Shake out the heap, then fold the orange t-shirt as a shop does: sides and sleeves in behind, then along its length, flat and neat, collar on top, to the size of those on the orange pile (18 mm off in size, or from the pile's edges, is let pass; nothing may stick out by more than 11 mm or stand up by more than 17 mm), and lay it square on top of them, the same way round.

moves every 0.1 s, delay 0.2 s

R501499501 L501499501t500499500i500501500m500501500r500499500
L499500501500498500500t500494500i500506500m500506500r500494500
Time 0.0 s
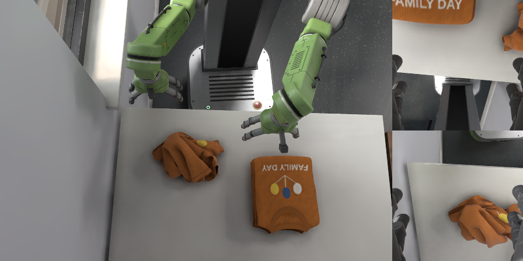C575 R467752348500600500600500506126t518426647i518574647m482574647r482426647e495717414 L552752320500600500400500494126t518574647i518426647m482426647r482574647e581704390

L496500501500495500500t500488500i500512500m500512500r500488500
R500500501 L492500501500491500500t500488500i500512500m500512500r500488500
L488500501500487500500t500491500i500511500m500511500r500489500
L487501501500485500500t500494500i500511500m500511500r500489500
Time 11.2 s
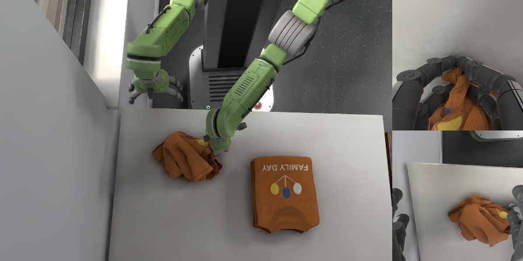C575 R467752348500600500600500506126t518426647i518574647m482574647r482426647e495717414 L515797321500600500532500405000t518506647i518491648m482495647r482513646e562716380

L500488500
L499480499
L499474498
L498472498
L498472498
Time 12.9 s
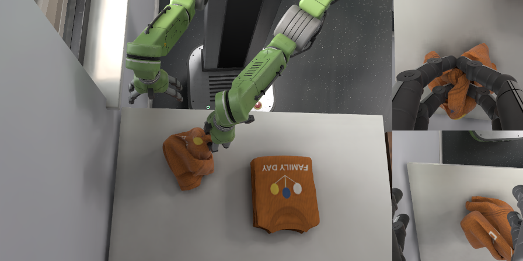C575 R467752348500600500600500506126t518426647i518574647m482574647r482426647e495717414 L512760316488599492523495403000t518505647i518491648m482495647r482513646e565713382

L498473496497503504500
L498474496497503504500
L499478497497503503500
L499484498498502502500
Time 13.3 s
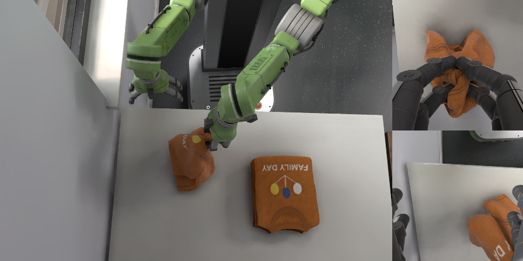C575 R467752348500600500600500506126t518426647i518574647m482574647r482426647e495717414 L511749314482598488518491402000t518505647i518491648m482495647r482513646e566711381

L500491500
hold
hold
hold
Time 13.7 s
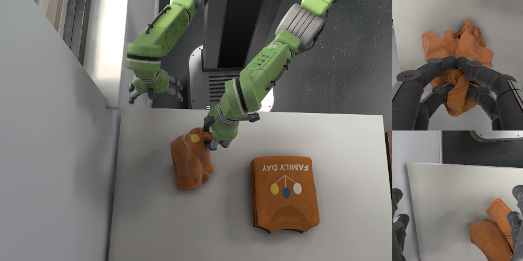C575 R467752348500600500600500506126t518426647i518574647m482574647r482426647e495717414 L510742313479597486516489402000t518505647i518491648m482495647r482513646e565709380

hold
hold
hold
hold
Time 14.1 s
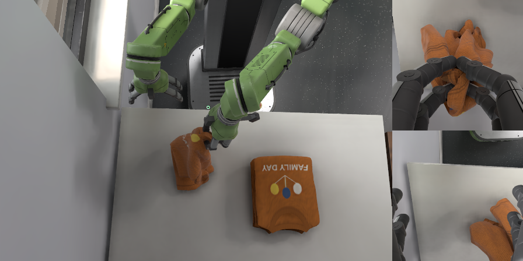C575 R467752348500600500600500506126t518426647i518574647m482574647r482426647e495717414 L510742313479597486516489402000t518505647i518491648m482495647r482513646e565709380

hold
hold
hold
hold
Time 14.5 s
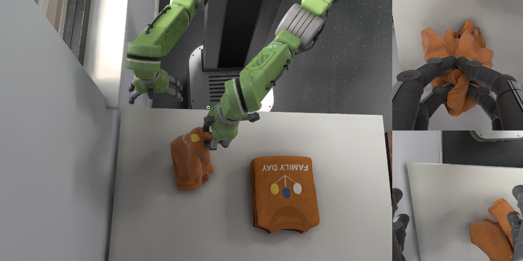C575 R467752348500600500600500506126t518426647i518574647m482574647r482426647e495717414 L510742313479597486516489402000t518505647i518491648m482495647r482513646e565709380

hold
hold
hold
hold
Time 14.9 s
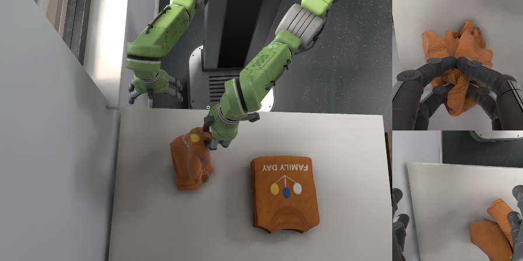C575 R467752348500600500600500506126t518426647i518574647m482574647r482426647e495717414 L510742313479597486516489402000t518505647i518491648m482495647r482513646e565709380

hold
hold
hold
hold
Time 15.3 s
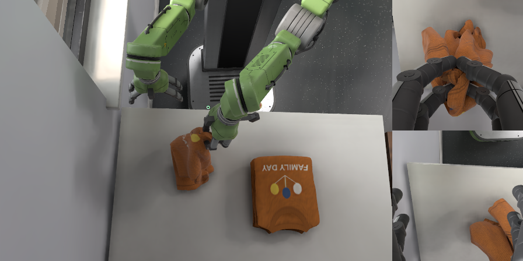C575 R467752348500600500600500506126t518426647i518574647m482574647r482426647e495717414 L510742313479597486516489402000t518505647i518491648m482495647r482513646e565709380

hold
hold
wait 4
L499492499498503501500
L498484496496505500500
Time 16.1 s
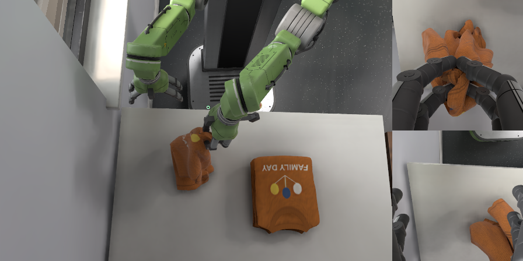C575 R467752348500600500600500506126t518426647i518574647m482574647r482426647e495717414 L510742313479597486516489402000t518505647i518491648m482495647r482513646e565709380

L496474493493507500500
L495468491492509499500
L494464490491511499500
L495465490491511499500
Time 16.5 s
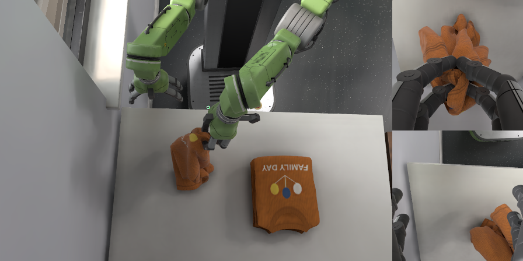C575 R467752348500600500600500506126t518426647i518574647m482574647r482426647e495717414 L508735310478596481508483402000t518505647i518491648m482495647r482513646e564707379

L495467490490510499500
L495467489490510499500
L495467490490511499500
L496468490491511500500
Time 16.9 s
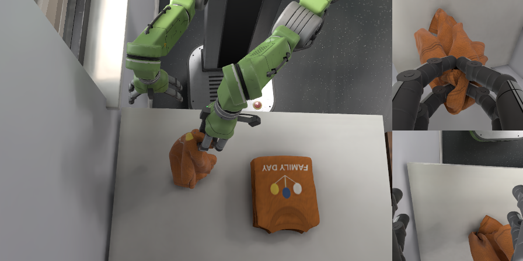C575 R467752348500600500600500506126t518426647i518574647m482574647r482426647e495717414 L506721305476593472493470405000t518505647i518491648m482495647r482513646e561701376

L496470490491511500500
L496471490491510499500
L496471490490510499500
L497472490490511499500
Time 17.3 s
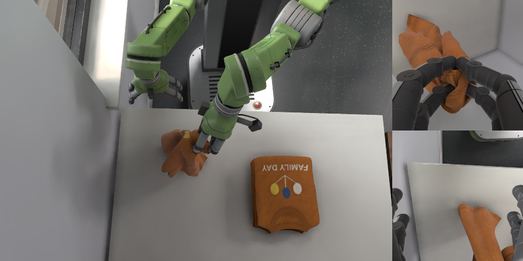C575 R467752348500600500600500506126t518426647i518574647m482574647r482426647e495717414 L503707300472589464477457413000t518505647i518491648m482495647r482513646e559695373

L498473490490511500500
L498474489491510499500
L498476489491510498500
L498476489491510497500
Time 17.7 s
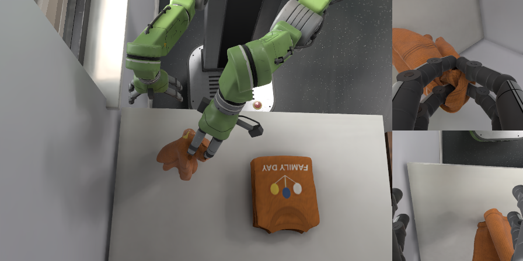C575 R467752348500600500600500506126t518426647i518574647m482574647r482426647e495717414 L501697295468584457465447422000t517505647i518491648m482495647r482513646e558692371

L498478490491510495500
L498477490491510493500
L498478490491509492500
L498478490491509492500
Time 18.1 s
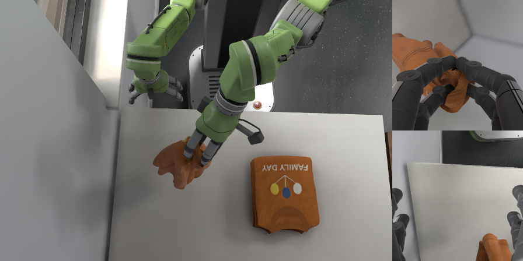C575 R467752348500600500600500506126t518426647i518574647m482574647r482426647e495717414 L500688290467581452451442435000t517504647i518491648m482495647r482513646e557687368

L499479490491509492500
L499479490491509492500
L499479490491509492500
L499480490491510492500
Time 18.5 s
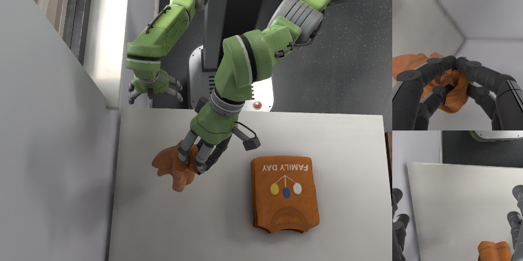C575 R467752348500600500600500506126t518426647i518574647m482574647r482426647e495717414 L499679285470579446436441450000t517504647i518491648m482495647r482513646e554680366

L499481490491510492500
L499482490491509492500
L499482490491509492500
L499482490491509492500
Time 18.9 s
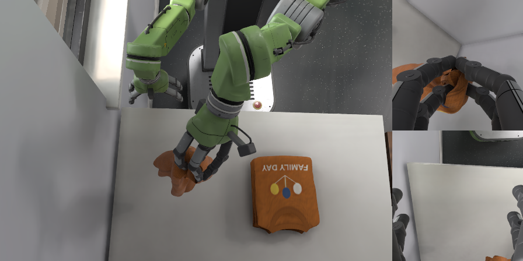C575 R467752348500600500600500506126t518426647i518574647m482574647r482426647e495717414 L498671280471576441424445466000t517504647i518491648m482495647r482513646e552675364

L500483490491509492500
L500484490491509492500
L500485490491509492500
L500485490491509493500i500536476
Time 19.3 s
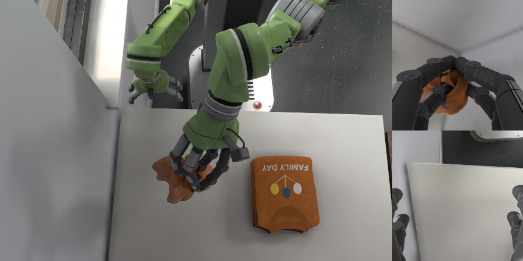C575 R467752348500600500600500506126t518426647i518574647m482574647r482426647e495717414 L498664275473572436414452483000t518502646i518492648m482495647r482513646e551670362

L501487490491509492500t500478486
L501487490491509492500
L501490492493508494500
L502492494495506496500
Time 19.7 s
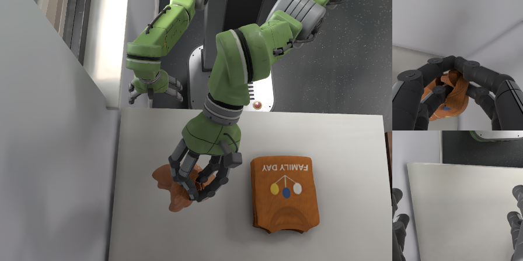C575 R467752348500600500600500506126t518426647i518574647m482574647r482426647e495717414 L497659270472567431408462500000t518502646i518493648m482495647r482513646e550667361

L502496498497503498500
hold
L501499502
hold
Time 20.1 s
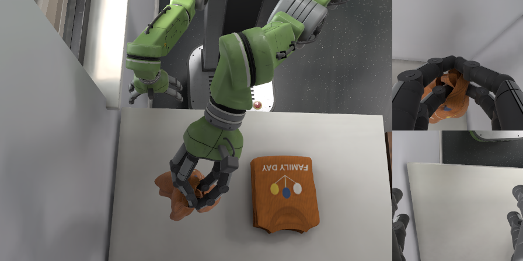C575 R467752348500600500600500506126t518426647i518574647m482574647r482426647e495717414 L497657267471564429406467509000t518502646i518493648m482495647r482513646e551666360

hold
hold
L502499502
hold
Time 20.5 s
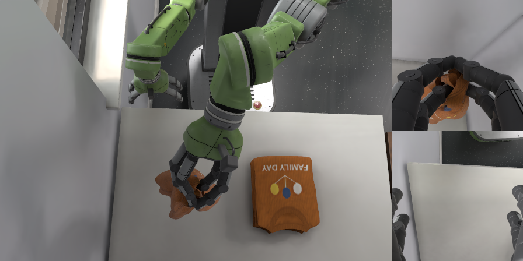C575 R467752348500600500600500506126t518426647i518574647m482574647r482426647e495717414 L497656267471564429406467509000t518502646i518493648m482495647r482513646e550666360

hold
hold
hold
hold
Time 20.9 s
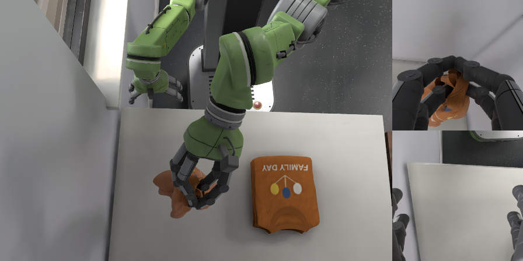C575 R467752348500600500600500506126t518426647i518574647m482574647r482426647e495717414 L497656267471564429406467509000t518502646i518493648m482495647r482513646e551666360

hold
hold
hold
hold
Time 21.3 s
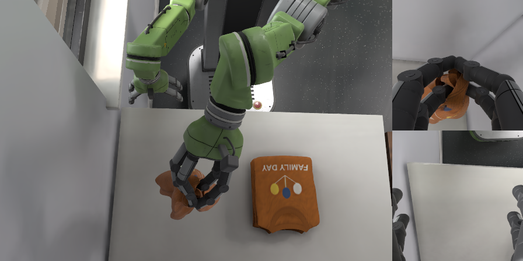C575 R467752348500600500600500506126t518426647i518574647m482574647r482426647e495717414 L497656267471564429406467509000t518502646i518493648m482495647r482513646e551666360

hold
hold
hold
hold
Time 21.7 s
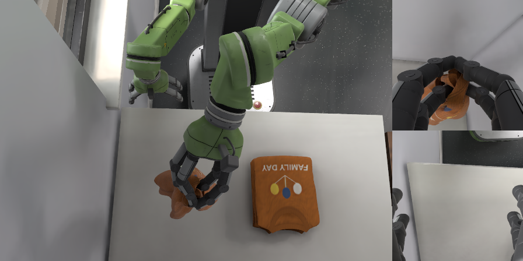C575 R467752348500600500600500506126t518426647i518574647m482574647r482426647e495717414 L497656267471564429406467509000t518502646i518493648m482495647r482513646e551666360

hold
hold
hold
hold
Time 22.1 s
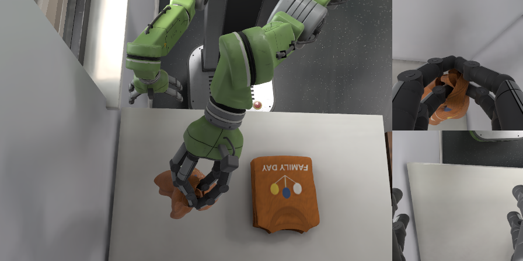C575 R467752348500600500600500506126t518426647i518574647m482574647r482426647e495717414 L497656267471564429406467509000t518502646i518493648m482495647r482513646e551666360

hold
hold
R502496497497500500500
R504493492494500501500
R507488487489500501500e501507503
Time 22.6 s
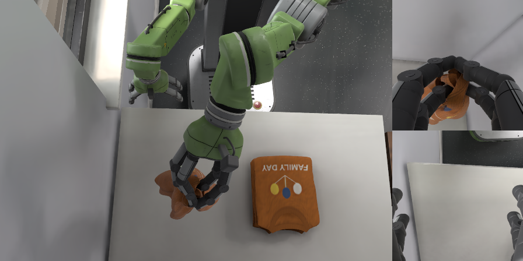C575 R467752348500600500600500506126t518426647i518574647m482574647r482426647e495717414 L497656267471564429406467509000t518502646i518493648m482495647r482513646e551666360

R508485484487500501500
R508483483485500501500
R508481482485500502500e501508503
R508481482485500502500
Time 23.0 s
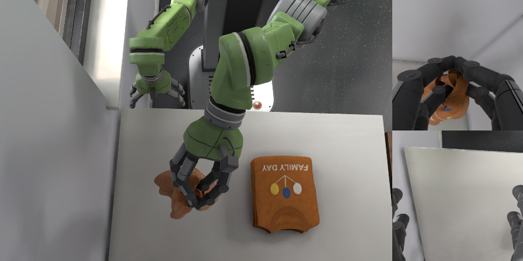C575 R469748342499599487600502506126t518426647i518574647m482574647r482426647e496719415 L497657267471564429406467509000t518502646i518493648m482495647r482513646e551666360

R508480483485500501500
R508479484485500501500
R508478484485500501500
R507477484485500501500
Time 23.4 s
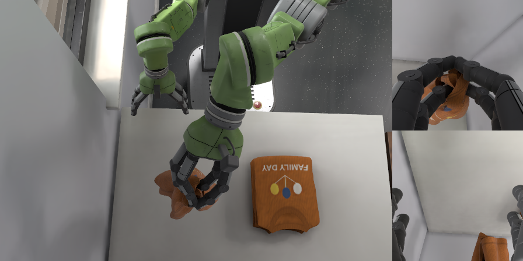C575 R472740334497594466600505505126t518426647i518574647m482574647r482426647e496723416 L497656267471564429406467509000t518502646i518493648m482495647r482513646e551666360

R507477485486499500500
R507476485487499500500
R506475485487500500500
R506473485486500500500
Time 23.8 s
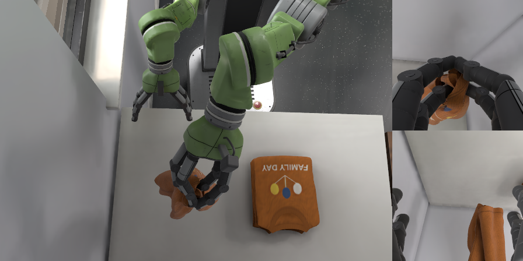C575 R475731326497585448600506504126t518426647i518574647m482574647r482426647e496726416 L497656267471564429406467509000t518502646i518493648m482495647r482513646e551666360

R507472486486500500500
R507471486486499500500
R506472487487499500500
R505476489489500500500
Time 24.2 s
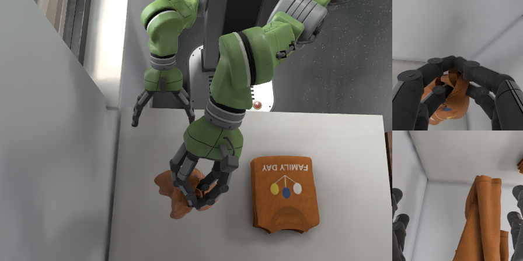C575 R477720319497574433600507503126t518426647i518574647m482574647r482426647e495727415 L497656267471564429406467509000t518502646i518493648m482495647r482513646e551666360

R504482493492500500500
R503490497495500500500
hold
hold
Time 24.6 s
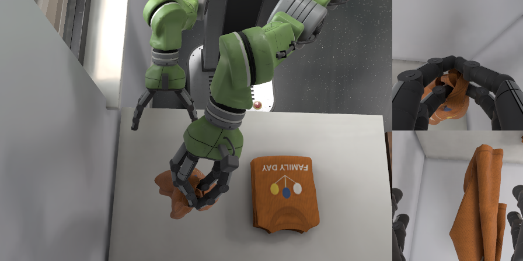C575 R479710314497563422600507502126t518426647i518574647m482574647r482426647e494728412 L497656267471564429406467509000t518502646i518493648m482495647r482513646e551666360

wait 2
R501499501
R501498502
hold
R502499502
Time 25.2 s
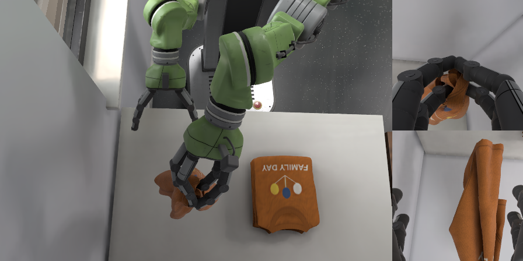C575 R479709314497561421600507502126t518426647i518574647m482574647r482426647e494728413 L497656267471564429406467509000t518502646i518493648m482495647r482513646e551666360

hold
hold
R498505505503500500500t500503500i500497500m500497500r500502500 L503502491499500500500
R496511509506500501500t500508500i500492500m500492500r500508500 L504505478498500500500
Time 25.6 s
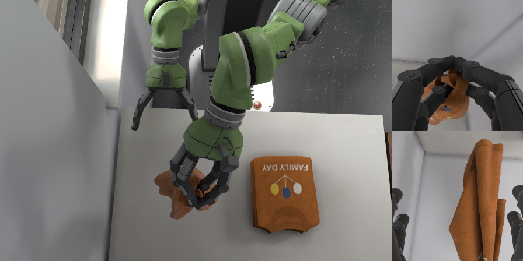C575 R480709314497561421600507502126t518426647i518574647m482574647r482426647e494728413 L497656267471564429406467509000t518502646i518493648m482495647r482513646e551666360

R493517513510501502500t500512500i500488500m500488500r500512500 L505511465497500501500
R491521515513502502500t500511500i500489500m500489500r500511500 L506515457496500501500
R490523516514502502500t500508500i500489500m500489500r500511500 L506520456496500502500
R490523516515501503500t500506500i500489500m500489500r500511500 L507521460496500502500
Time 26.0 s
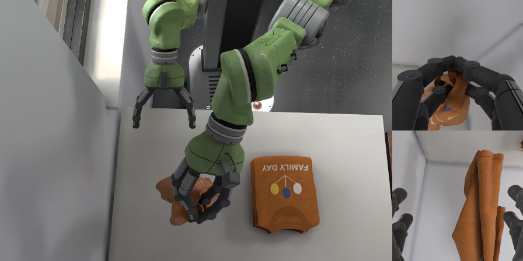C575 R478713317496567426600508502116t518434647i518566647m482566647r482434647e495728413 L498659259471562428406467509000t518502646i518493648m482495647r482513646e551665356

R490522515515501503500t500505500i500489500m500489500r500511500 L506523467495500502500
R490520514515502502500t500505500i500489500m500489500r500511500 L506523473495500502500
R491519513515502502500t500507500i500489500m500489500r500511500 L505526480495500502500
R491518512514501503500t500508500i500489500m500489500r500511500 L505527487496500501500
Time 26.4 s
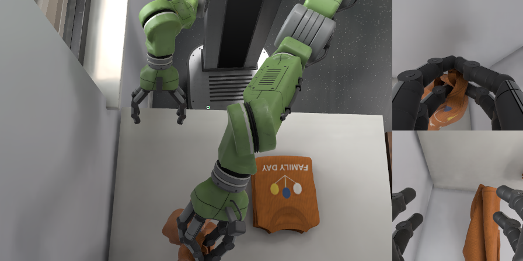C575 R473723323492581442599511503093t518443647i518553647m482553647r482447647e495725414 L500668242470558425407466511000t518502646i518493648m482495647r482513646e554665350

R491517510512500502500t500509500i500489500m500489500r500511500 L504531495497500501500
R490517510511499502500t500509500i500490500m500490500r500511500 L503532500
R490516509510498501500t500509500i500495500m500495500r500505500 L503537504500500500500
R490515508508497501500t500508500i500496500m500496500r500504500 L503539506
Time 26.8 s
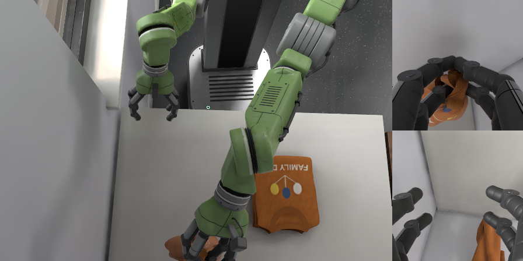C575 R468732328489590459599514504072t518452647i518540647m482540647r482459647e494723412 L502679235469554422407465512000t518502646i518493648m482495647r482513646e556671349

R491514507508497501500i500499500m500499500 L503542508501500499500
R492513506508497501500t500505499i500488498m500488498r500512498 L503541509
R494510506507497501500t500502500i500499500m500499500r500501500 L503539510502500499500
R496508506505498500500t500503499i500496499m500496499r500503499 L502536511503500500500
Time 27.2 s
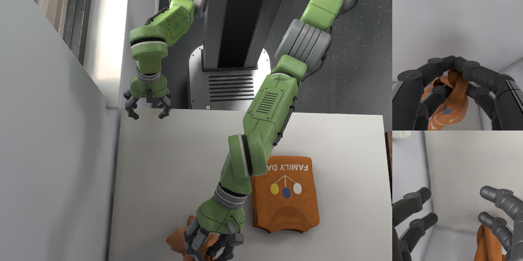C575 R464739331489595470599515509056t518462647i518534647m482534647r482466647e494721411 L503696237470555422407465512000t518502646i518493648m482495647r482513646e557681352

R498507506504498500500t500503500i500504500m500504500r500496500 L502533514505501499500
R498507506503498500500i500503500m500503500r500497500 L502532518505501499500
R498506505502498500500 L502530521506501499500
R498505505502499500500 L502530524506500499500
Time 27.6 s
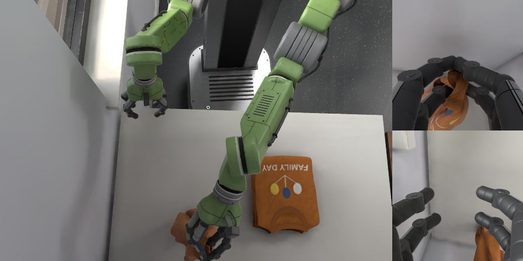C575 R461743333489597478598514514048t518465646i518530646m482530646r482470646e493720410 L503712241470559425407466510000t518502646i518493648m482495647r482513646e559689355

R499505505502499500500 L502528527506500498500
R499505505502499499500 L502529530506500498500
R499505505502498499500 L502527531505501499500
R499504504502498500500 L501527533505501499500
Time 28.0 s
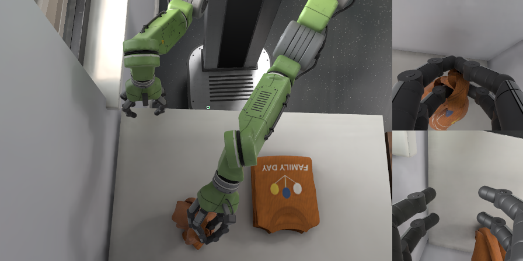C575 R460746335490598481598513516050t518467646i518533646m482533646r482467646e493720410 L503725250471565430406467508000t518502646i518493648m482495647r482513646e560696360

R500503504502498500500 L501528534506501498500
R500503503502499500500 L501527534506500498500
R499503503502499500500 L501528534506500499500
R500502502502499500500 L501527534506501499500
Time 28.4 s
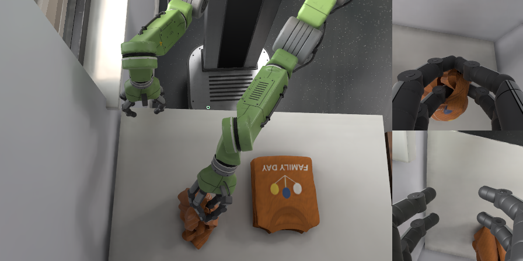C575 R460748337492598484597511520050t518467646i518533646m482533646r482467646e493720410 L503738265472572436405468506000t518502646i518493648m482495647r482513646e562706371

R500501502502498499500 L501527533506501499500
R501500502502498499500 L501528532506501498500
L501528529506500498500
R501499501501500500500 L501529529507500498500
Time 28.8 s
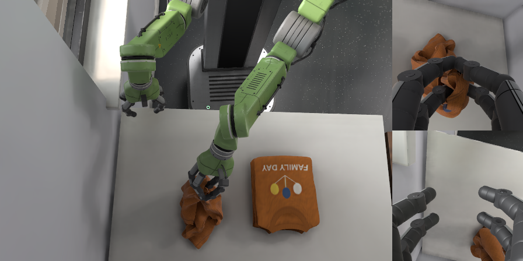C575 R459749337492599487597510522050t518467646i518533646m482533646r482467646e493719409 L503749277472577442405469505000t518502646i518493648m482495647r482512646e564711377

L501529528507500498500m500534477
L502530528507501497500
L501530528507501497500
L501530528507500497500
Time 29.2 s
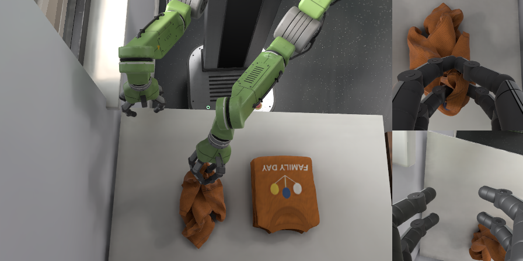C575 R459749337493599489597509522050t518467646i518533646m482533646r482467646e493719409 L503761289474582449404471502000t518502646i518493648m482495647r482512646e566715382

L501529528507500498500
L501529529507501498500
L500527530507501498500
L500525531507500497500
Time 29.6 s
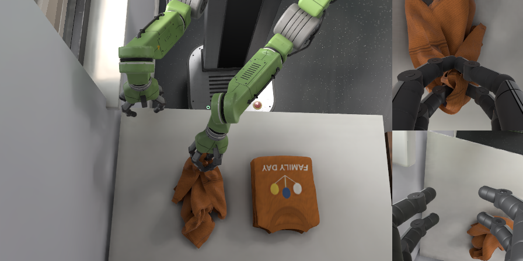C575 R459749337493599488597509523050t518467646i518533646m482533646r482467646e493719409 L503776302477588459403475500000t518502646i518493648m482495647r482512646e567719387

L500523532507500497500
L500521533507500497500
L499519535507500496500
L499516535507500495500
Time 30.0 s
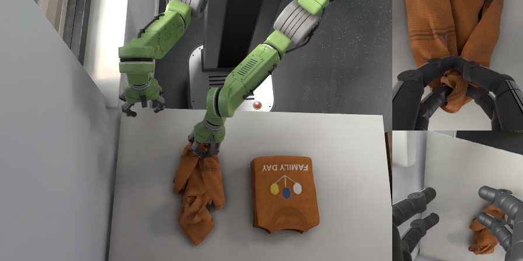C575 R459749337493599488597510523050t518467646i518533646m482533646r482467646e493719409 L503785313480592467402479498000t518502646i518493648m482495647r482512646e567721390

L499512530506500496500
L499508523505500498500
L500504513
hold
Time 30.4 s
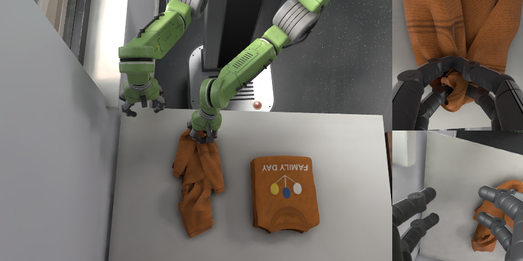C575 R459749337493599488597510523050t518467646i518533646m482533646r482467646e493719409 L502792327486596476401484496000t518502646i518493648m482495647r482512646e567722394

hold
hold
hold
L501500501r500468482
Lt500486491i500527483m500525484r500475487
